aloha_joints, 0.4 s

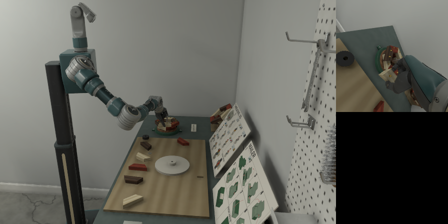R joints 48 29 -74 98 53 -46 -34, 506 72 966, 39 1 -92, -2 100 0, 17, tips 15 25 124, 16 69 125, 7 45 62, -10 42 56, -22 42 51. Torso joints 872. Base. Camera 335 -1541 1648, 12 93 -35, 99 -12 0
[0.845, 0.505, -1.299, 1.716, 0.923, -0.808, -0.593, 0.17, 0.015, 0.025, 0.124, 0.016, 0.069, 0.125, 0.007, 0.045, 0.062, -0.010, 0.042, 0.056, -0.022, 0.042, 0.051, 0.872, 0.000, 0.000, 0.000]

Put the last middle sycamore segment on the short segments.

[0.790, 0.340, -1.249, 1.663, 0.599, -0.924, -0.254, 0.01, 0.017, 0.040, 0.120, 0.017, 0.054, 0.121, 0.007, 0.045, 0.062, -0.010, 0.042, 0.057, -0.021, 0.041, 0.052, 0.872, 0.000, 0.000, 0.000]
